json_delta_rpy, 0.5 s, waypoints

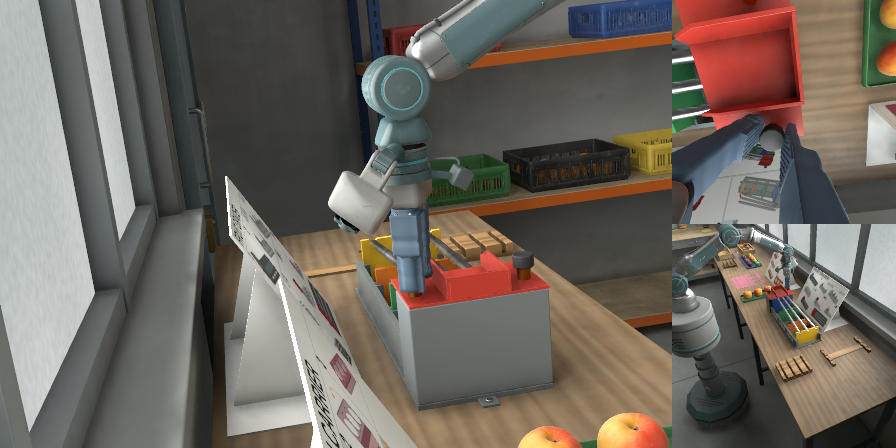R 444 -572 1007, 0 0 -100, 98 19 0, 26. Base. Camera 1349 -153 1343, -84 -48 -24, -47 87 -11

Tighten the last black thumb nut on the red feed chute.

{"arm": {"position": {"x": 1.1, "y": 0.8, "z": 11.0}, "rotation": {"roll": -0.2, "pitch": 0.4, "yaw": -0.5}, "grip": 0.46}}
